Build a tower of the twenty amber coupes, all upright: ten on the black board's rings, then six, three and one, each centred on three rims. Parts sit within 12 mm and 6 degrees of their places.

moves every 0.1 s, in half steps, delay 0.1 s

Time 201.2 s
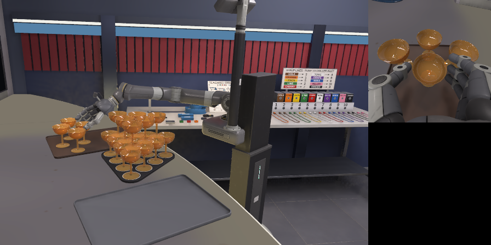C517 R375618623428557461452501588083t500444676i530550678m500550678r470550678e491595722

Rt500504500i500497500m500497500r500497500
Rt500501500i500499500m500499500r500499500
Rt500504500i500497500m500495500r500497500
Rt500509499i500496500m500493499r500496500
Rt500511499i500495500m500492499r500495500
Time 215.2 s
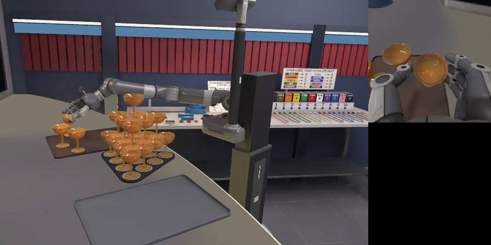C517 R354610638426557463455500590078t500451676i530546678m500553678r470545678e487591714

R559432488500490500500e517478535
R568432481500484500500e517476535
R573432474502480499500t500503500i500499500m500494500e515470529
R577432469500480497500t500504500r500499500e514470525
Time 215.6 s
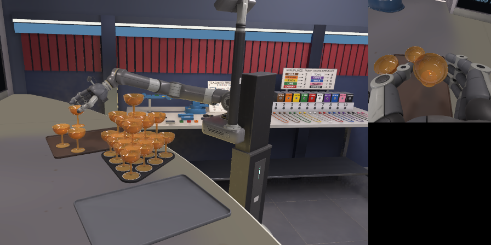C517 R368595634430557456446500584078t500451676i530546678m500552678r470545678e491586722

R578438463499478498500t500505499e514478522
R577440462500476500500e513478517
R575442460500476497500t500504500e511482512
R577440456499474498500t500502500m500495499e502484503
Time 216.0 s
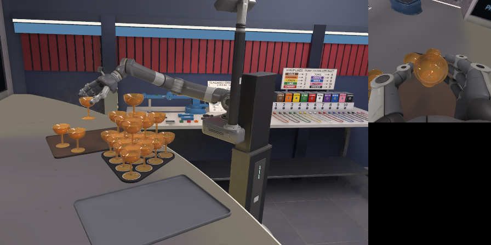C517 R386582625438557445434500575077t500452676i530545678m500552679r470545678e494581726

R578444453500472500500i500501500r500501500
R578448453500472500500t500502500
R576448452500474497500m500496500
R575448450500474497500t500502500e495484486
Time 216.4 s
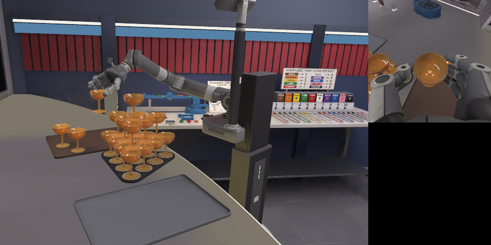C517 R403570615450557435420500561078t500451676i530546678m500552678r470545678e495576726

R577452446499474498500
R576454445500474500500
R576458442500474500500m500495500
R578462438499476498500t500503500m500494500e489486473
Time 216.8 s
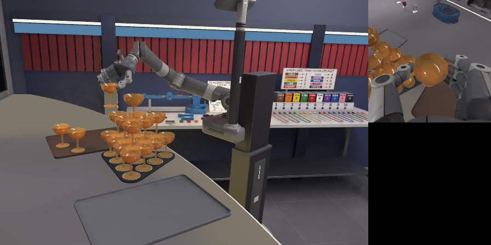C517 R420560602463557426410500544078t500451676i530546678m500552678r470545678e494571723

R576470435500478500500i500499500r500499500e488492471
R572478430500480500500m500495500
R565490430499482498500
R551502436499484498500
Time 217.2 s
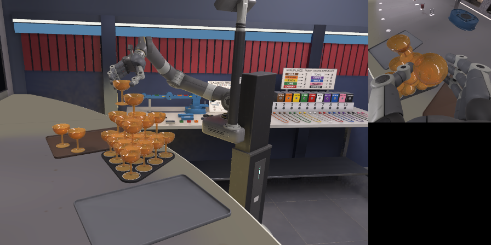C517 R436556587475557422405500531078t500451676i530546678m500552678r470545678e491568716

R534510449500488500500
R518516464500494500500e487512477
R507512480i500501500m500496500r500501500
R502504493t500502500
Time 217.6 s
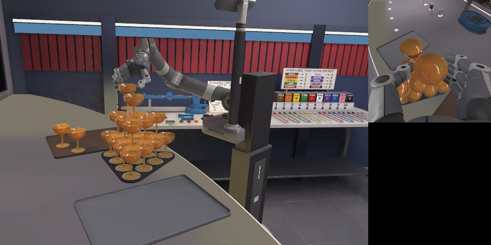C517 R441558578480557421403500525078t500451676i530545678m500552678r470545678e489570711

R502500499500498500500
R501500502
Rt500503500m500494500
Rt500504500i500499500r500499500
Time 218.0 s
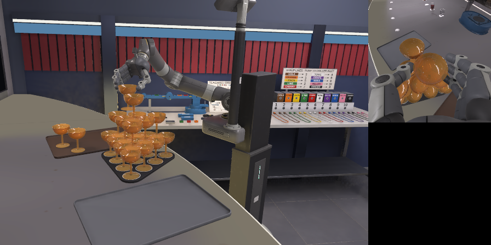C517 R441559578480557420403500524078t500451676i530546678m500552678r470545678e489570711

hold
Rt500504499
Rm500495499
R500504493t500503500
R499512478t500502500i500501500m500496500r500501500
R497518472m500496500
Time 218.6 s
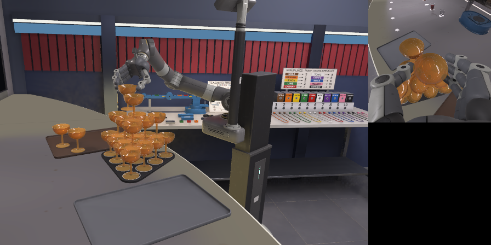C517 R441559577480557420403500524078t500451676i530545678m500552678r470545678e488570709

R496520478
R497518490
R500512497m500495500
R500508500t500503500m500494500
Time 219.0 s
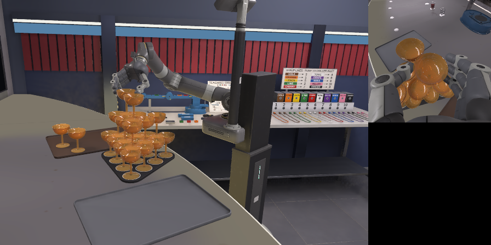C517 R441563573480557420403501524078t500451676i530546678m500552678r470545678e487572708

Ri500499500r500499500
Rm500495500
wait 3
R500500500500500503500t500502500m500498500
Rt500499500m500499500
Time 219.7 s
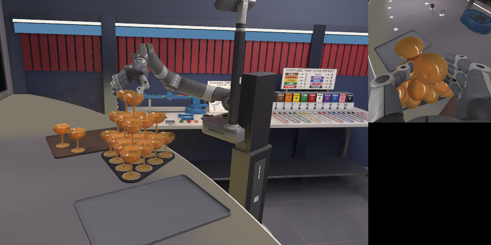C517 R441564573480557420403500524078t500451676i530545678m500552678r470545678e487572708

Rt500498500i500502500m500502500r500502500
Rt500497500i500503500m500503500r500503500
R503498500t500496500i500505500m500504500r500505500
Rt500492500i500510500m500508500r500511500
R502496506t500491500i500511500r500511500
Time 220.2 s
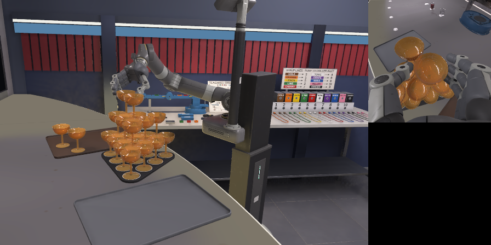C517 R441564573480557420403499524087t500446676i530550678m500556678r470550678e487572708

R503494513m500503500r500509500
R505490529m500499500
R508486547
R504488568502502499500e518508547
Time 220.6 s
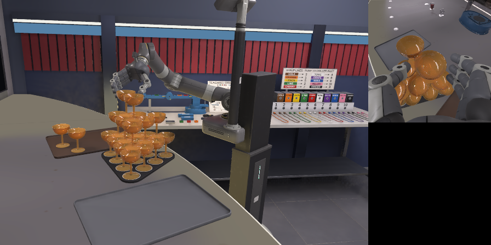C517 R442562579479557420403499525096t500440676i530558678m500559678r470558678e489572713

R497498582502504499500
R478514587500506500500
R461530585500510500500
R443544566500514497500e515540536
